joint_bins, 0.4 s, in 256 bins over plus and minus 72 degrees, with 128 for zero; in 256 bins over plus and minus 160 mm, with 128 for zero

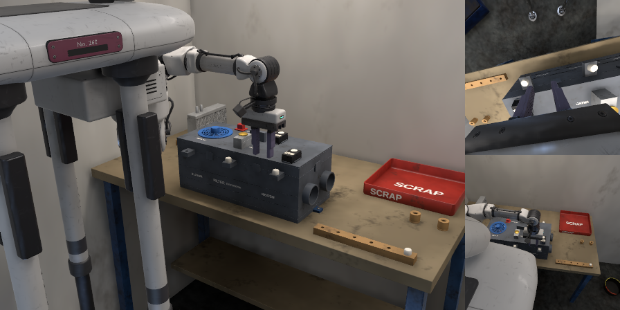R joints -48 105 76 133 -110 -90 -91, 548 -122 188, 0 0 -100, -7 100 0, 34. Torso joints 633. Base. Camera -447 -881 670, 70 61 -37, 65 -76 -2

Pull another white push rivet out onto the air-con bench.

98 121 122 137 129 122 148 79 127 128 128 128
